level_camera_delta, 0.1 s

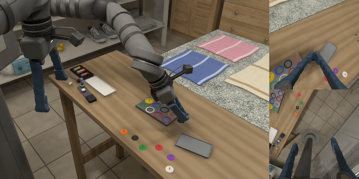R -213 379 528, 0 100 0, -9 0 -100, 124. L 168 570 643, 52 85 1, 1 0 -100, 1. Camera 1487, 0 58 82, 100 0 0

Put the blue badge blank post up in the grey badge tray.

R500500500500500500500 L526509451499500499499
